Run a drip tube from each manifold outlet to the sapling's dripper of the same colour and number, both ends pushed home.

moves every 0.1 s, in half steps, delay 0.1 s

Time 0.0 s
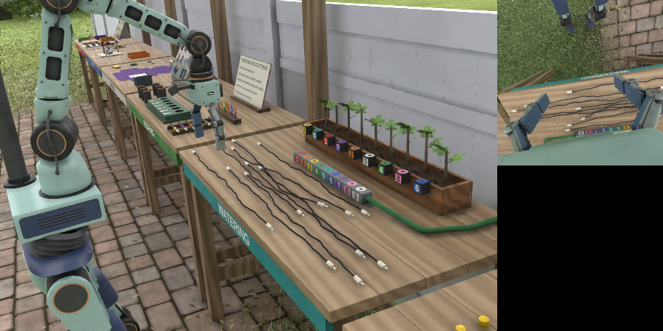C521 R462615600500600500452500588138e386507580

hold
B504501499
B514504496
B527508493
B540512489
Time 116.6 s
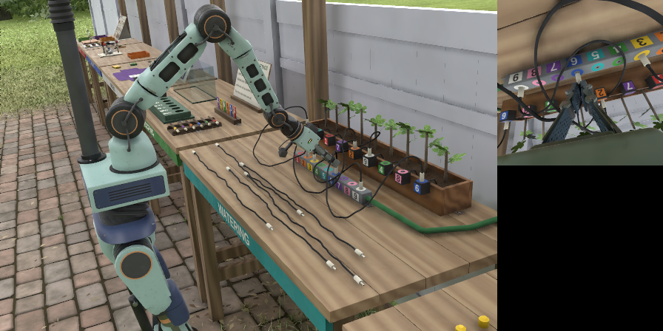C521 R556660663565571528461500592006e471536622

hold
hold
R502498501500500500514
hold
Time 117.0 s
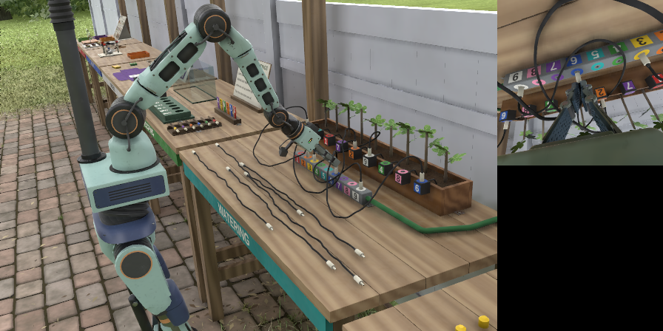C521 R556660663565571528460500592006e471535622

hold
hold
R496512499
R489530496
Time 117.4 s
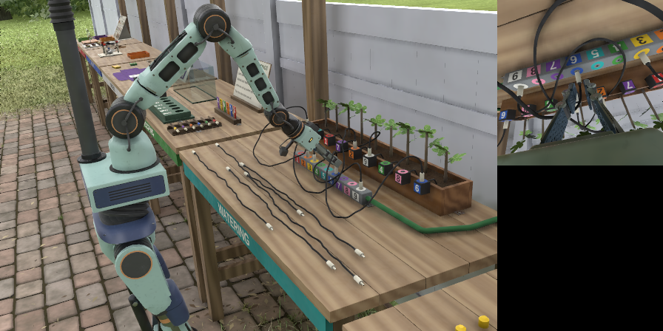C521 R557660663565571528460500592020e471535622

R487534494
R493518496
hold
hold
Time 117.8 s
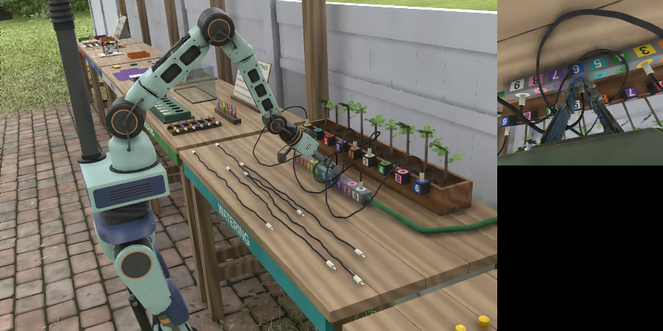C521 R554665663565571528460500592020e473538622

hold
R500498500500500500480
hold
R500500500
hold
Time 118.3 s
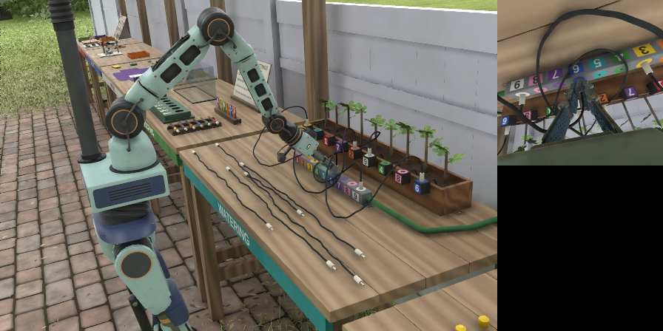C521 R554665663565571528460500592011e473538622

hold
hold
R500502500501500496500
R498500499504500493500
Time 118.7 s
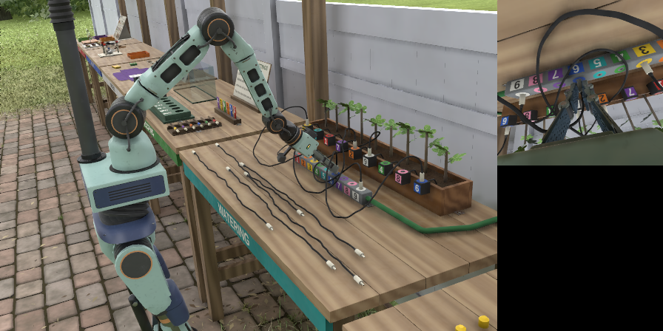C521 R554665663565571528461500592010e473538622

R496502499504500493500
R496508499e508510488
R496516499499500502500e509510492
R494522498498500506500
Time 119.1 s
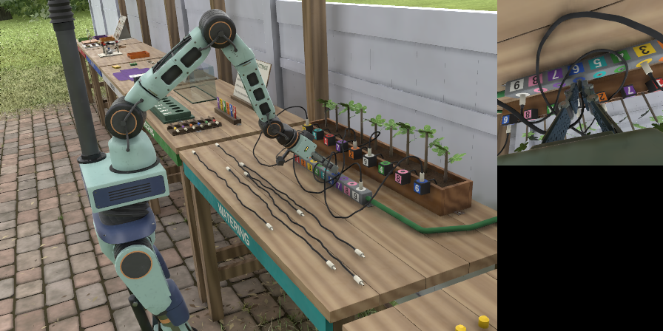C521 R554665662568567529461500592010e474539620

R492530498498500508500
R490538497497500510500
R490546497496500513500
R489554496494500517500
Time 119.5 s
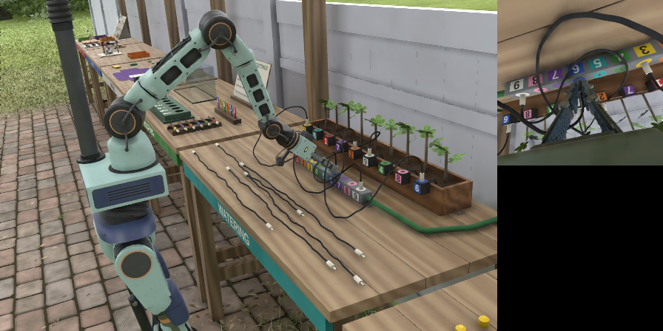C521 R554665662569566530461500592010e475540619

R486560498494500519500
R482566496494500519500
R485560495494500517500
hold
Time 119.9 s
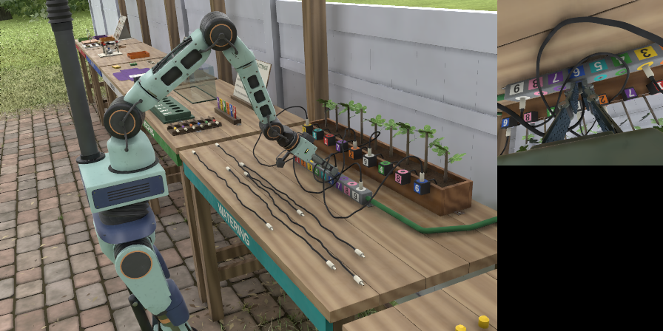C521 R554667662568567530461499592011e476541620

R490540497496500513500
R498512499499500504500
R502498501500500500500
R502496501
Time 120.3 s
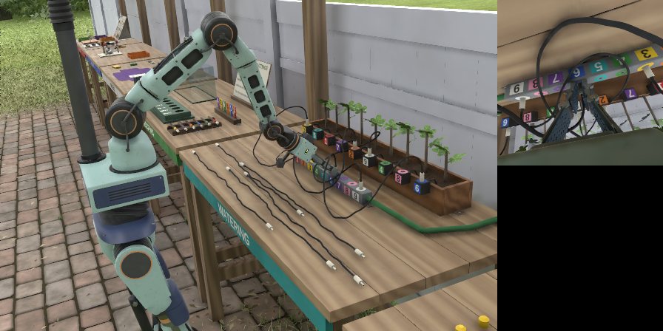C521 R554667662568567529460500592010e476541620

hold
R502494501501500498500
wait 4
R502494501501500498513
hold
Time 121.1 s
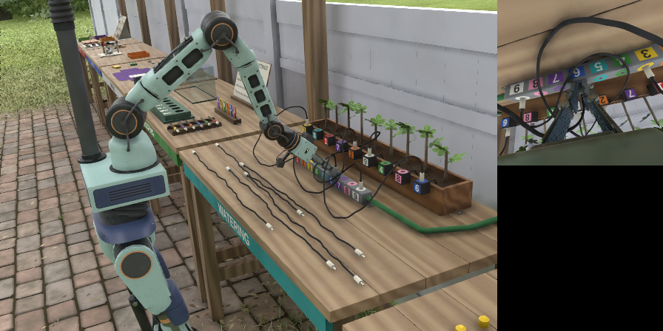C521 R554667662567568529460500592010e475540620

hold
hold
hold
hold
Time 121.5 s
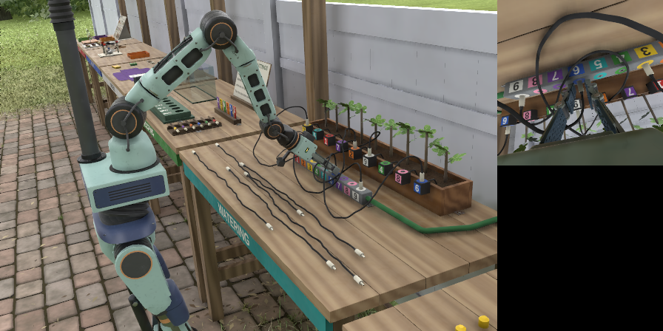C521 R554666663568567529460500592024e475540620

R490496497
R478482491
R463464486501502503500
R449452483503504505500
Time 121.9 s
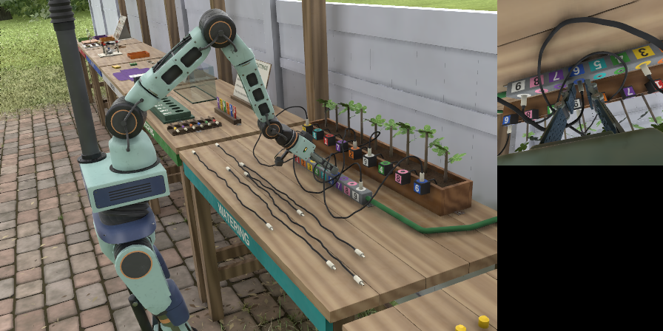C521 R552665662568567529460500592024e474538619

R444452484505508510500
R449458490508514520500
R453464495510518526500
R453466502509520530500
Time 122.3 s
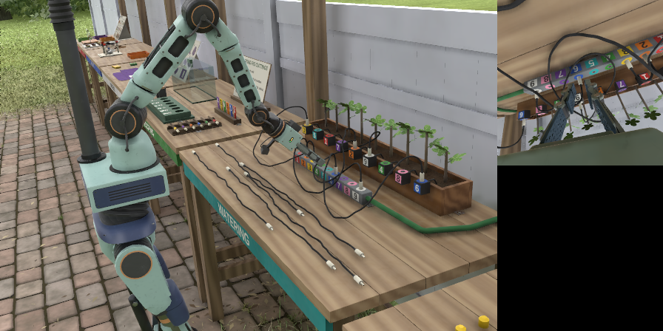C521 R541655658564571528467493594024e463526616

R455470504510520528500
R453474508512520529500
R455478511512520529500
R455478517512520529500
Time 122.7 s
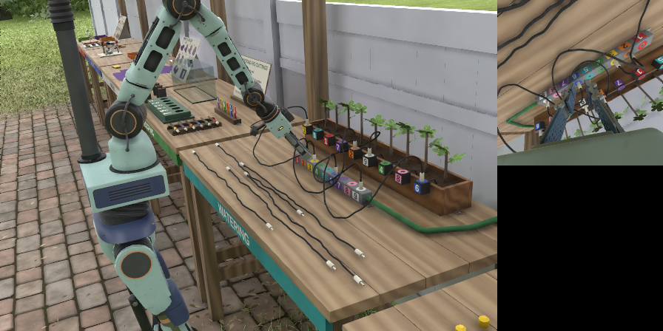C521 R531648659552582525484480597024e451518617

R453482521510520528500
R455484523510520528500
R455488528512520529500
R455492528512520529500
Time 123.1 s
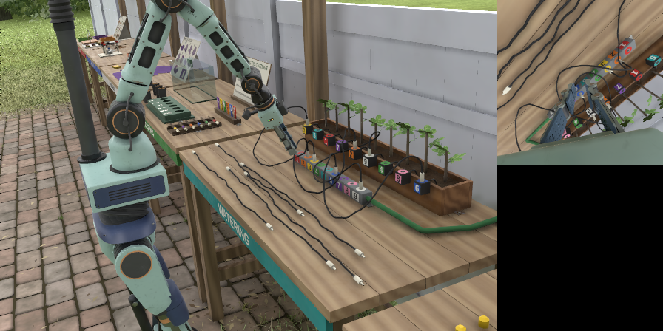C521 R520643663538589526504471596024e443514621

R457494530512520529500
R457498535510520528500
R459502537510520528500
R459504537512520529500
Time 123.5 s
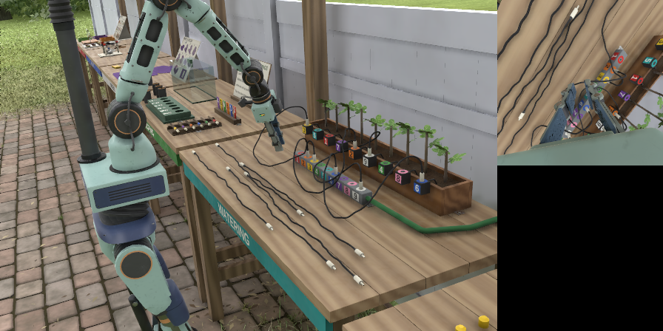C521 R512642669524593529523466591024e441513624

R461506538512520529500
R462508540512520529500
R463510543512520527500
R463514545512520527500
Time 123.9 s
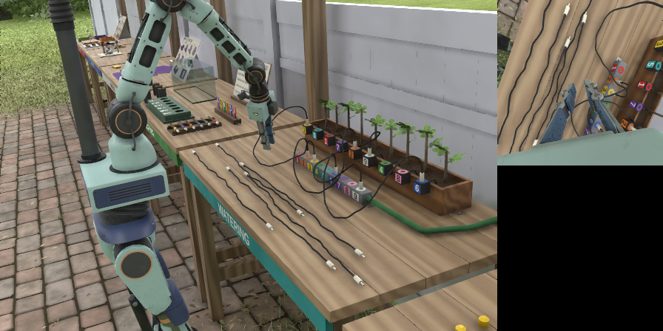C521 R502643678507594534546466582024e443514626

R465516543512520527500
R467520544512520529500
R469524545512520529500
R471526543512520529500
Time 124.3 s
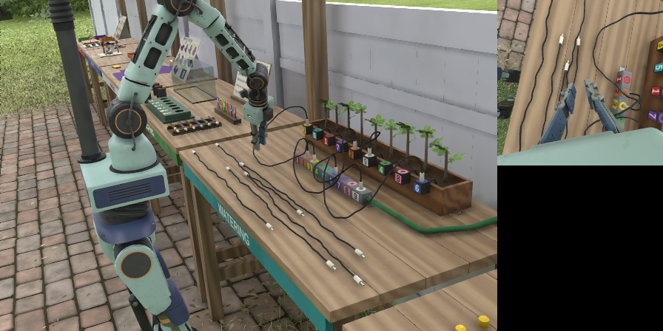C521 R494647688493590542565472571024e449518628

R474528542512520527500
R474532542512520527500
R475536538512520527500
R477540539512520529500
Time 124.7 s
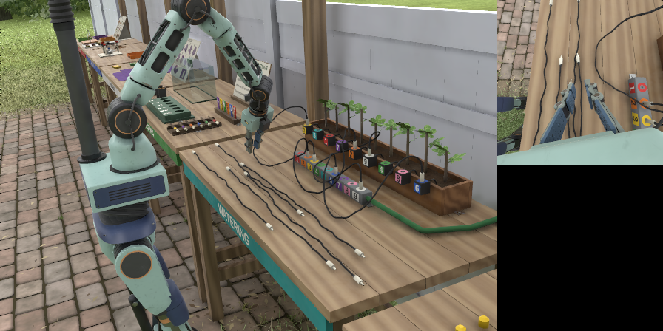C521 R489652696483585550578480559024e458525630

R483542534512520527500
R483544532512520527500
R484544529510518522500
R489538522505510512500
